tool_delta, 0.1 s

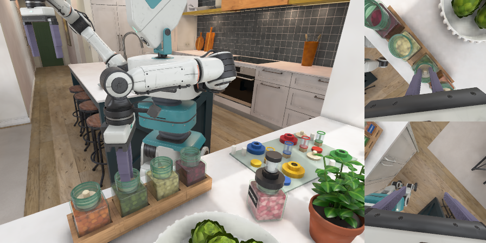R -541 91 911, 0 100 0, -92 0 40, 128. L -149 367 481, -1 100 0, 4 0 -100, 25. Base. Camera 500, 0 39 92, 100 0 0

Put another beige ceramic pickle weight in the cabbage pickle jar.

L500500481500500500505 B500500500
